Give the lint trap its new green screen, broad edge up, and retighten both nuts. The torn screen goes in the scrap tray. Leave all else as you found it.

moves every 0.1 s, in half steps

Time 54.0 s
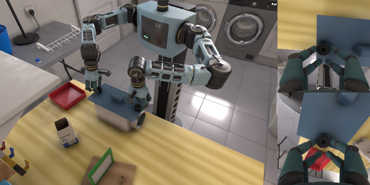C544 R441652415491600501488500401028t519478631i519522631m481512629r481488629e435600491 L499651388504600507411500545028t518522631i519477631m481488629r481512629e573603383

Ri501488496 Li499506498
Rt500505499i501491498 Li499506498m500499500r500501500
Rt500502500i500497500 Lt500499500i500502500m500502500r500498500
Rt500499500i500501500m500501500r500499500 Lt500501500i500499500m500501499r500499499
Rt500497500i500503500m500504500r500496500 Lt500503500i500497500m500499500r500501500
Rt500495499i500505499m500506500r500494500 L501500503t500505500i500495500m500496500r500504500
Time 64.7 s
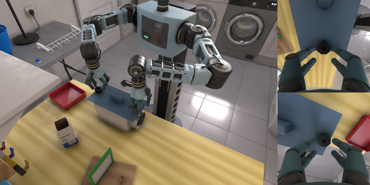C544 R447650419502600508404500528041t519471631i519529631m481528631r481472631e435601490 L501650381506600495559500581042t518529631i519471631m481472631r481529631e573603383

R520500493498656499500 L483498489498656499500e494492500
R517500490500656500500 L480498491500656500500e500496500
R514498487500656500500e503516497 L479498498500656500500e496496500
R510498482500656500500 L478500501500658500500e500500500
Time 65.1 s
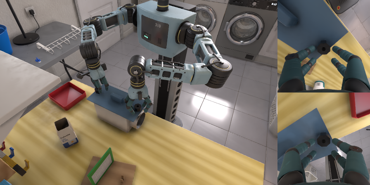C544 R449650417507600504457500590041t519471631i519529631m481528631r481472631e435602490 L497650379501600492599500510042t518529631i519471631m481472631r481529631e573602383

R506500481500656500500 L478500506498658499500e500502500
R500500480500658500500 L480498511498656499500e494498500
R495500481499658502500 L480498516498656499500
R492500484499656502500 L483498519500656500500
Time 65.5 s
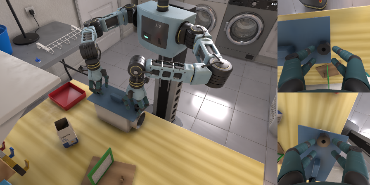C544 R449650413507600497539500592041t519471631i519529631m481528631r481472631e435604490 L494650380495600494574500432042t518529631i519471631m481472631r481529631e573602383

R488498486497656501500 L487498521500656500500
R485498489498656499500 L493498523500656500500
R482498492498656499500 L496498524500656500500e500502500
R478498495498656499500 L502498527500656500500e500500500
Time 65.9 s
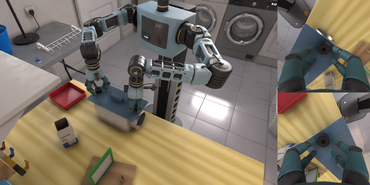C544 R447650410503600492594500533041t519471631i519529631m481528631r481472631e435604490 L493650384492600500499500400042t518529631i519471631m481472631r481529631e573603383

R478500501500656500500 L504500526500658500500e500498500
R478504506500656500500 L510504524500658500500
R478506510500654500500 L513506521500654500500
R482510512499636502500 L515510517500636500500
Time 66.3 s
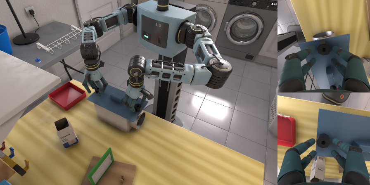C544 R443651411496600493588500453041t519471631i519529631m481528631r481472631e435604490 L494651387495600506425500434042t518529631i519471631m481472631r481529631e573603383

R486510512499612502500 L514510513500610500500
R492508510499574502500 L510508508500572500500
L506504507500540500500
hold
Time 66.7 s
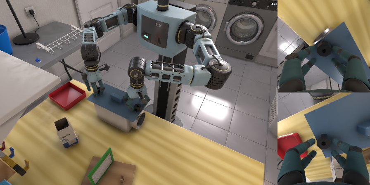C544 R442652412493600495563501422041t519471631i519529631m481528631r481472631e435605490 L496652388497600508405500468042t518529631i519471631m481472631r481529631e573604383

hold
hold
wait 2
R500496504499506497500t500504500i500495500m500495500r500505500 L501496503500506500500t500495500i500506500m500505500r500495500
R498496504499514497500 L501496503500512500500
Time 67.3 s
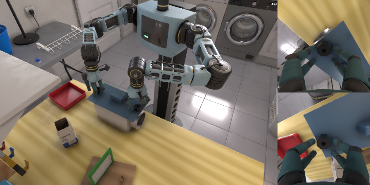C544 R442652412493600495561501421039t519472631i519528631m481528631r481473631e435605490 L496652388498600508405500470039t518528631i519472631m481472631r481528631e573604383

R498496504t500504500i500495500r500505500 L501496503500514500500t500495500i500506500m500505500r500495500
R498498504498504499500t500504500i500494500m500496500r500505500 L501496503500504500500t500495500i500506500m500505500r500495500
R502498501498478499500t500504500m500496500r500504500 L497498501500478500500t500499500i500502500m500501500r500499500
R505498498498448499500t500499500i500499499m500499500r500501499 L494498500500446500500t500495498i500509497m500508498r500492498e498496499
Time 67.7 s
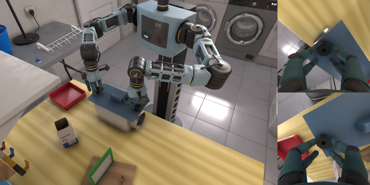C544 R441652412494600495559499420030t519477631i519523632m481522631r481479631e435605491 L496652388498600508404500472030t518523631i519477632m481478631r481522631e573604383

R511498494500408500500t500504499i500491497m500493498r500507498 L489498495500408500500t500490496i500516494m500514495r500486495
R516498494499376502500t500509497i500484494m500486495r500514495 L486498492499378502500t500486495i500521492m500518493r500482493
R519498495499356502500t500513496i500479492m500482493r500518493 L486496487500358500500t500487496r500487495
R522498499498348499500i500480493m500487495 L487496484498348499500t500486496i500521492m500508497r500492497e498494499
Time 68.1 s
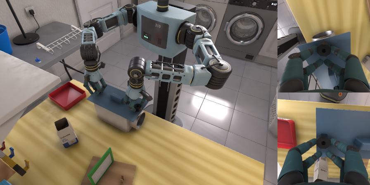C544 R443652410497600492593500464027t519478630i519521631m481510627r481490627e435605491 L493652387494600506434500425027t518522630i519478631m481493625r481507626e573604383

R523498503500344500500t500513496i500479492m500492497r500509497 L493496482500342500500r500496499
R523498507500342500500m500496499r500505499 L497496481498342499500
R523496512498342499500 L501496481500342500500
R519496517498342499500 L506496481500342500500t501489497i500519494m500501500r500499500
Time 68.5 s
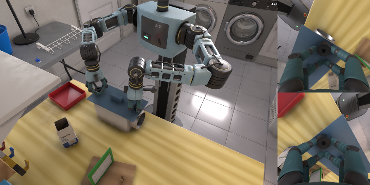C544 R447652410504600493589500545027t519478630i519521631m481507626r481495626e435605490 L492652383492600499512500401026t518521631i519478631m481494626r481507626e573603383

R517498520498342499500 L511496483500340500500t501490497i500517494m500500501r500501500e494494500
R512498523497340501500 L515496485500340500500i500516495m500499501r500502501
R509498525499340502500 L518496488498342499500t500491498i500515496m500498501r500502501
R504498528500340500500i500480493r500503498 L520496493498342499500t500492498i500514496m500497501r500503501
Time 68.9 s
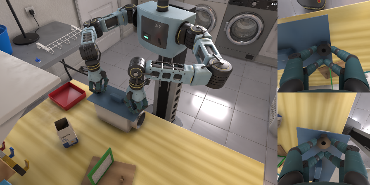C544 R449652413508600497525500597027t519478630i519521631m481507626r481495626e435605491 L494652380495600493582500443027t519522631i519478631m481492627r481508627e574603383

R499498528500342500500 L522498499498342499500i500513496m500497501
R494498526500342500500t500512497m500497499 L523498503500342500500t500493498i500512496m500496501r500503501
R490498524498342499500 L523498507499342502500i500511497r500503501e496502500
R485498520498342499500 L521498511500340500500i500512496r500502501e494496500
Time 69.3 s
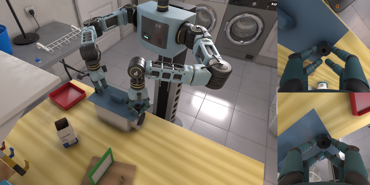C544 R449652417507600504444500583027t519478630i519521631m481507627r481494626e435604491 L498652379502600492597500524027t518522631i519478631m481489628r481511628e573603383

R482498516500342500500i500481494r500502499 L519498517500340500500t500491497i500515495m500502499r500498499
R479498513500340500500t500510497i500482494m500498499r500501499 L516498520500340500500t500490497i500516495m500504499r500496499
R479498509500340500500t500509497i500483495m500499500r500500501 L512498523500342500500t500489497i500517494m500506498r500495498
R477498503500340500500i500484495m500501500r500499500 L507498525500342500500i500518494
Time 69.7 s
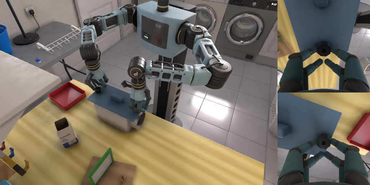C544 R446652419501600508401500512027t519478630i519522631m481507627r481493626e435602491 L501652382507600496546500589027t518522631i519479631m481491627r481509627e573603383

R478498500500342500500t500508498m500501501r500499501 L503498525500342500500i500516494m500502499
R479498493500342500500t500507498i500485495m500502500 L498498525500342500500t500491497i500515495m500498500r500501500e496504500
R482498490500342500500 L492498525500342500500t500492498i500513496m500497501r500503501e496502500
R486498487500344500500i500485496m500501500 L488498523500344500500i500512496m500496502r500504502e496502500
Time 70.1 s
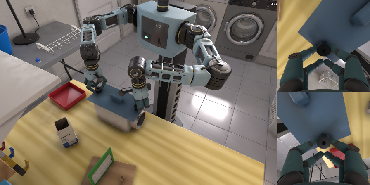C544 R442652418495600506425500434027t519478630i519522631m481509627r481492627e435600491 L501652385508600503464500593027t518522631i519478631m481492627r481509627e573604383

R490498487498362499500 L488498519500362500500i500513496m500498501r500502501e496504500
R494498489498386499500t500509498i501483495m500498500r500502499 L487498514500386500500t501491497i500515495m500501500r500499500e500504500
R497500492500426500500 L492498510500426500500e500502500
R499500497500460500500 L495498507e500502500
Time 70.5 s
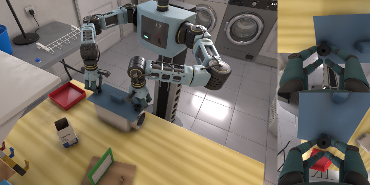C544 R441652415492600501481500402027t519478631i519522631m481508627r481493627e434600491 L499651387504600507414500552027t518521631i519478631m481491628r481510628e573605383

Rt499508497i501485495m500501500r500499500 Lt500492498e498496499
R501500503500494500500t499507498i501487496m500503501r500497501 L500498504500494500500
Rt500506499i501489497m500504502r500495502 Li500514496m500499500r500501500
Ri501487497m500502501r500498501 Lt500492498i500513496m500498500
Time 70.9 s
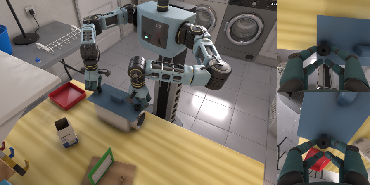C544 R441652415492600501488500401028t518478631i519522631m481510628r481491628e435600491 L499651388504600507411500545027t518522631i519478631m481491627r481509627e573604383

Rt500509497i501485495m500499499r500501499 Lt500493498m500498501r500502501
Rt500507498i501489497m500498499r500502499 Lt500494498i500510497
Rt500502499i500496499m500499500r500501500 Lt500498499i500503499m500501500r500499500
Rt500499500i500501500m500502501r500498501 Lt500501500i500499500m500500499r500500499
Rt500497500i500503500m500505501r500495501 Lt500503500i500497500m500498500r500502500
Rt500495500i500505500m500507501r500493501 Lt500505500i500495500m500495500r500505500
Rt500492500i500508500m500514502r500485502 Lt500508500i500493500m500486502r500514502
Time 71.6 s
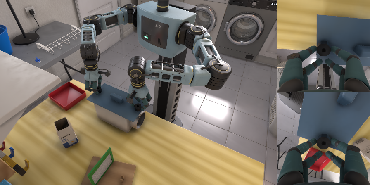C544 R441652415492600501488500401034t519474631i519525631m481514629r481487628e435600491 L499651388504600508411500545034t518525631i519475631m481488628r481512628e573604383

Rt500497500i500505500m500513502r500486502 Lt500504500i500496500m500486503r500514503
Ri500502500m500511502r500488502 Lm500488503r500512503
R500498504500504500500 L499498502500504500500m500493502
R501496507500526500500 L502496501500526500500m500496501r500504501
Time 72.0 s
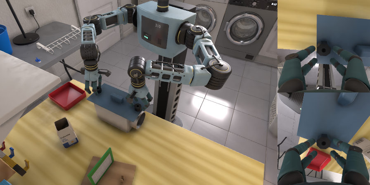C544 R441652415492600501488500401042t519471631i519529631m481527631r481473631e435600491 L499651388504600508411500546042t518529631i519471631m481474631r481526631e573604383

R502492512500554500500m500502500 L507494499500554500500m500497500
R506490516500590500500r500499500 L511490494498592499500r500502500
R509488519500620500500r500499500 L514488488498622499500
R513490521500642500500 L511490485500642500500
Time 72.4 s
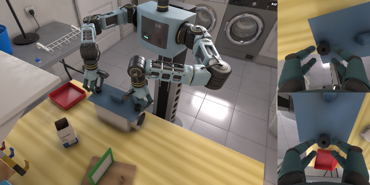C544 R441651417493600504451500413042t519471631i519529631m481528631r481472631e435600491 L500650387506600505435500576042t518529631i519471631m481471631r481528631e573604383

R516494520500652500500 L508494482500650500500
R520496515500656500500 L503496482500654500500e500496500
R521498511500656500500 L500498480500656500500e498490499
R524498506500656500500 L495498481498656499500
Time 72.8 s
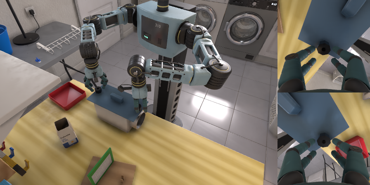C544 R444650419499600508403500477042t519471631i519529631m481528631r481472631e435600491 L501650383508600499511500599042t518529631i519471631m481471631r481529631e573603383

R523500501500656500500 L493498482498656499500
R521498496500656500500 L487498486500656500500
R520500493501656498500 L483498489500656500500
R517500490501656498500 L480498491500656500500e500496500
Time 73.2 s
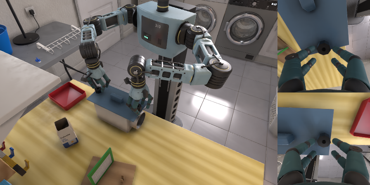C544 R448650418505600506418501557042t519471631i519529631m481528631r481472631e435602491 L499650380505600493581500558042t518529631i519471631m481471631r481529631e573603383

R514500487501656498500e503512497 L478498495498656499500e498496499
R510498482500656500500 L478498501498656499500e500496500
R506500481502656501500 L478500506498656499500e500500500
R501498481500656500500 L480500511500658500500e500502500
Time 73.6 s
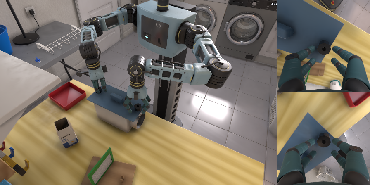C544 R450650415509600501487501599042t519471631i519529631m481528631r481472631e435603490 L496650379498600492598500479042t518529631i519471631m481471631r481529631e573602383

R495498481500656500500 L480498516500658500500e500502500
R492498484500656500500 L485498520500656500500e500502500
R487498486501658498500 L486498522500656500500e494498500
R483500489500658500500 L492498525500656500500
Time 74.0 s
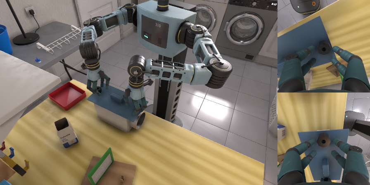C544 R448650412506600494565500576042t519471631i519529631m481528631r481472631e435604490 L493650382493600496549500413042t518529631i519471631m481471631r481529631e573602383

R482500492500656500500 L496498524499656502500
R480498496500656500500 L500498526499656502500
R478500501500656500500 L505500524499656502500
R478502506500656500500 L510502524498656499500
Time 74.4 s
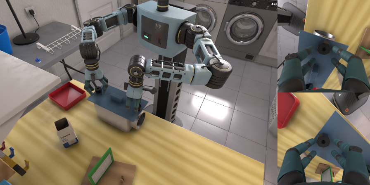C544 R445650410501600492600500502042t519471631i519529631m481528631r481472631e435604490 L493650385492600503468500405042t518529631i519471631m481471631r481529631e573603383

R478506510500654500500 L513506521498654499500e494498500
R482510512500636500500 L515510517500636500500
R486510512500612500500 L514510513500612500500
R492508510500572500500 L510506508500572500500
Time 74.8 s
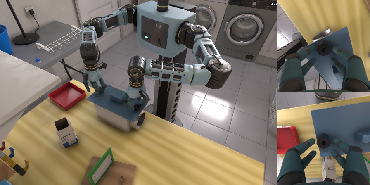C544 R442651411495600494574500433042t519471631i519529631m481528631r481472631e435605490 L495651388496600507412500453042t518529631i519471631m481471631r481529631e573603383

R497504507500540500500 L506504507500540500500
hold
hold
hold
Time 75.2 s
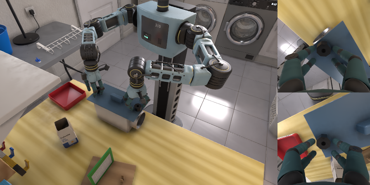C544 R442652412494600495562500421042t519471631i519529631m481528631r481472631e435605490 L495652388497600508405500469042t518529631i519471631m481471631r481529631e573603383

L501498503
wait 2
R498498504499512502500t500505500i500494499m500495500r500505500 L503498503500506500500t500490500i500505500m500505500r500495500
R498498506499522502500 L503498503500512500500
R498498506499522502500t500505500i500494500 L503498503500512500500t500495500i500505500m500505500r500495500
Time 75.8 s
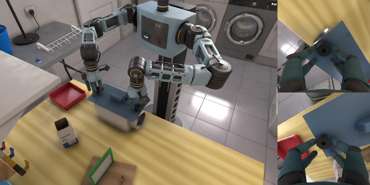C544 R441652412493600495556500417033t519475631i519525631m481525631r481475631e435605490 L496652388497600508404500472031t518522631i519475631m481475631r481525631e573603383

R498498504499512502500t500504500i500495500m500495500r500505500 L501498503500504500500t500501500i500505500m500505500r500495500
R502498501499482502500t500504500i500496500m500495500r500504500 L499498502500478500500i500505500m500505500r500495500
R505498498500448500500t500504499i500494498m500494498r500506498 L494498500500448500500t500494498i500507498m500506498r500494498
R511500494500408500500t500509497i500486495m500488496r500512496 L488498497500408500500t500489497i500514495m500512496r500488496
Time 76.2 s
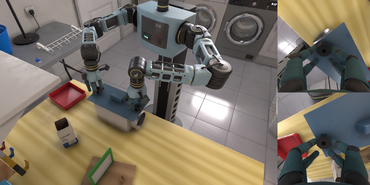C544 R442652411493600494566500424029t519477631i519522631m481519630r481481630e435605490 L495652388496600508409500460028t518523631i519478631m481481630r481519630e574604383

R514500493500376500500t500513496i500480493m500484494r500517494 L484498491500378500500t500485495i500519492m500517493r500483493
R520498493500356500500t500512496i500481493 L486498487500356500500i500519493m500513495e494494500
R522498499500346500500t500514496i500479493m500490497r500510497 L489498485498348499500t500486496i500521493m500509497
R523498503500342500500 L492496484498344499500i500521492m500503499r500496499
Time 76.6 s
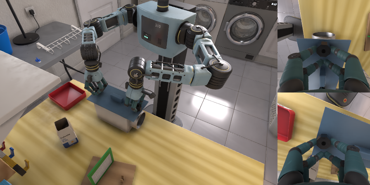C544 R445652410499600492599500489027t519479631i519522631m481507626r481494626e435604490 L493652385493600503460500408027t518521630i519478631m481493626r481507625e573603383

R523498507500340500500t500513496i500480493m500497499r500503499 L497496481500342500500
R523498512500340500500t500511497i500482495m500499500r500501500 L501496481500342500500t500487496i500519493m500502500r500498500
R520498515500340500500t500509498i500485496m500502501r500498501 L506498481500340500500t500489496i500517494m500500501r500500501
R517498520500340500500t500507498i500487496m500504501r500496501 L510498482500340500500t500490497i500515495m500498501r500502501e494494500
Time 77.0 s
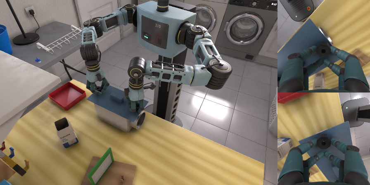C544 R448652411505600494573500568027t519479631i519522631m481508627r481492627e435604490 L493652382493600497543500410027t518521631i519478631m481493627r481507627e573604383

R512500523500340500500t500506499i500489497m500505502r500495502 L514498487498342499500t501492498i500513496m500496501r500503501
R509500525500340500500t500505499i500491498m500506502r500494502 L517496490498342499500t501493499i500511497m500495502r500505502
R502500527500340500500i500492498 L520498493498342499500
R497500527500340500500i500491498 L521498496500342500500r500503501
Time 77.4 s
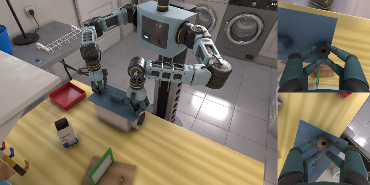C544 R450652415508600500496500600028t519478631i519522631m481513629r481487629e435604490 L496652379498600492596500472028t519521631i519477631m481488628r481511628e573603383

R493500527500340500500t500507498i500489497m500499500r500501500 L522498500499342502500t500493498i500510497m500498500r500502500
R488500523500340500500t500508498i500487496m500497499r500503499 L521498507499342502500t500494498i500509497m500497500r500503500e500500500
R484500522503340499500t500509497m500496498r500504498 L521498511498340499500t500495499i500508498m500496501r500503501e494496500
R480500517502340501500m500497499 L518498514500340500500i500509498m500498501r500502501
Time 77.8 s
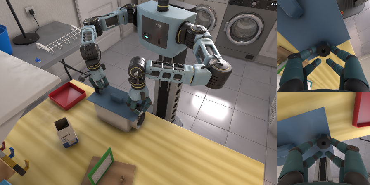C544 R448652418505600506422500563027t519478631i519522631m481511628r481489628e435603491 L499652380504600493584500554028t519521631i519477631m481485629r481514629e573603383

R479500513502340501500t500508498m500499500r500501500 L516498518500340500500t500491498i500514496m500504499r500496499
R477500508500340500500 L513498521500342500500t500489496i500517494m500508497r500493497
R477500503500340500500t500509498i500486496m500499500r500501500 L508498523500342500500i500516495m500506498
R477500499502340501500t500508498i500487496 L503498525498342499500t500491497i500513496m500501499r500499499
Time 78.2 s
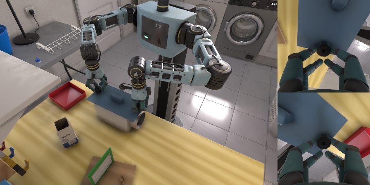C544 R444652419498600507402499482027t519478631i519522631m481510628r481490628e435601491 L501651383508600499516500599027t519521631i519478631m481491627r481509627e573604383

R479500493502340501500i500488496m500501500r500499500 L498498525500342500500t500492498i500511497m500497501r500503501e496504500
R480500490502340501500t500507499i500490497m500503501r500497501 L494498524500342500500e496502500
R485500485502344501500t500506498i500491497m500504501r500496501 L491498522500344500500i500512497m500498501r500502501e500500500
R488500486500362500500 L488498519500362500500i500512496e500500500
